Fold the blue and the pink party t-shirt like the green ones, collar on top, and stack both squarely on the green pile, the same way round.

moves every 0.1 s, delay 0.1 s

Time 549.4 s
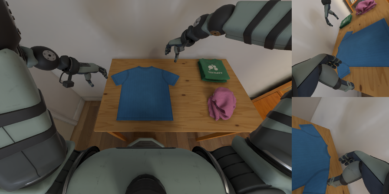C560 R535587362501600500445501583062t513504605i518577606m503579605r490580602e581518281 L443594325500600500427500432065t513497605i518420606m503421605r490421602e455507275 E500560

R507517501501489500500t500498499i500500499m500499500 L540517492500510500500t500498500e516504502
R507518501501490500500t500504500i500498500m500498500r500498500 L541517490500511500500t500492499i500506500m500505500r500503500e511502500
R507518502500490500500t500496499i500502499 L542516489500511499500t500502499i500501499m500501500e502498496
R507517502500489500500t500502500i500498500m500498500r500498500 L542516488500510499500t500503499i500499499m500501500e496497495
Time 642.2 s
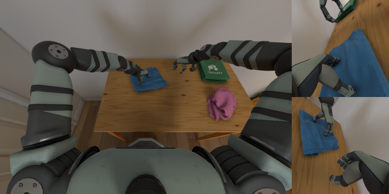C560 R554618368500600500429500570039t512513604i518565606m503565605r489565603e590537291 L497635360500600500429500430081t514506603i518411604m504411605r490410602e436545305 E500560

L500501491500510500500
L501501491500511500500
L501501490500512500500m501500500
L501501490500512500500
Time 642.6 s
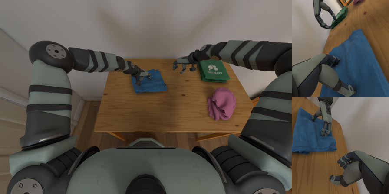C560 R554618368500600500429500570039t512513604i518565606m503565605r489565603e590537291 L498635357500600500419500442081t513506603i518411604m502410605r490410602e434545305 E500560

L501501490500512500500
L501501490500513500500
L501501489500514500500
L500501489500514500500
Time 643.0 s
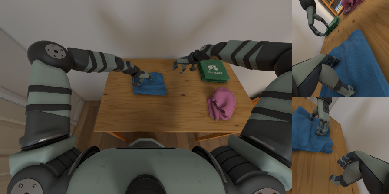C560 R554618368500600500429500570039t512513604i518565606m503565605r489565603e590537291 L499635353500600500409500458081t513506603i518411604m503410605r490410602e434545305 E500560

L501501489500515500500
L501501489500515500500
L501501489500515500500m501500500
L501501489500516500500
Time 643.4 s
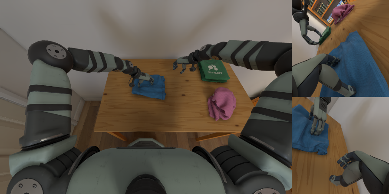C560 R554618368500600500429500570039t512513604i518565606m503565605r489565603e590537291 L499635349500600500402500478081t513506603i518411604m503410605r490410602e434545305 E500560

L501501489500516500500
L502501488500516500500
L502501488500516500500m500501500
L502501488500516500500
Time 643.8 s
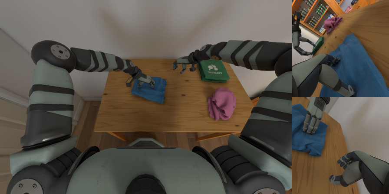C560 R554618368500600500429500570039t512513604i518565606m503565605r489565603e590537291 L500635344500600500400500502081t513507603i518411604m504410605r490410602e436545305 E500560

L502501488500516500500
L501501487500516500500
L502501487500516500500
L502501488500516500500
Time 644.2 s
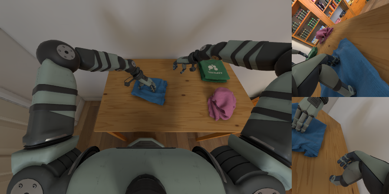C560 R554618368500600500429500570039t512513604i518565606m503565605r489565603e590537291 L501636339500600500403500525081t513507603i518411604m504411605r490410602e439545306 E500560

L502501488500516500500m500500501
L502501489500516500500
L501501490500516500500
L501501491499515500500m500499500
